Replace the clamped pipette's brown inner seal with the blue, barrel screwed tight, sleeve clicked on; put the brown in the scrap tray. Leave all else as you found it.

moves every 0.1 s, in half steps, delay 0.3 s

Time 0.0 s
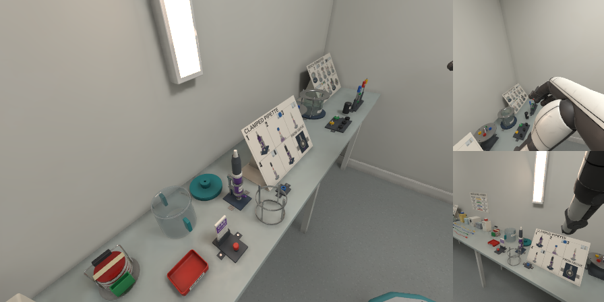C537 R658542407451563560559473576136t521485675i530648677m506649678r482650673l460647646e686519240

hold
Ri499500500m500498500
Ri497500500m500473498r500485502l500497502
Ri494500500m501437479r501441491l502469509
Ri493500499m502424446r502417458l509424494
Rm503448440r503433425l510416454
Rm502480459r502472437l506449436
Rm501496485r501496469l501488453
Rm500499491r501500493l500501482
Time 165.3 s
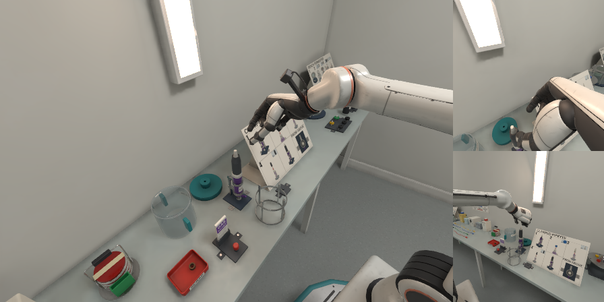C537 R514590392436577498497500600031t521530677i521603678m509562605r486557594l470555585e620552276

hold
hold
hold
hold
hold
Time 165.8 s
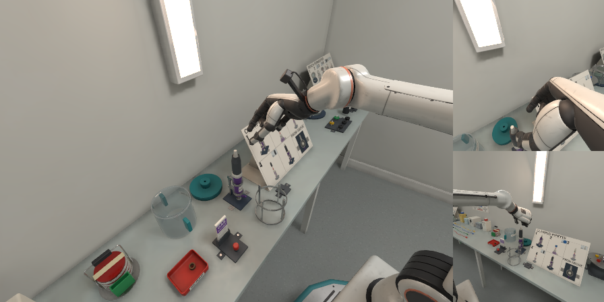C537 R514590392436577498497500600031t521530677i521603678m509562605r486557594l470555585e620552276

hold
hold
hold
hold
hold
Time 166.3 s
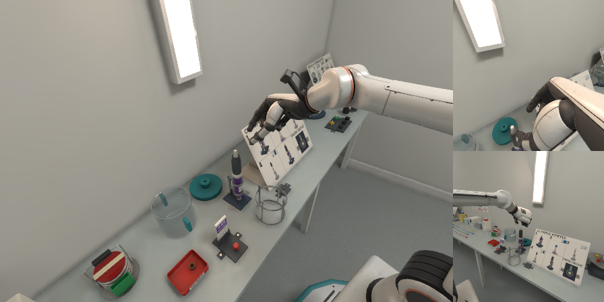C537 R514590392436577498497500600031t521530677i521603678m509562605r486557594l470555585e620552276

done
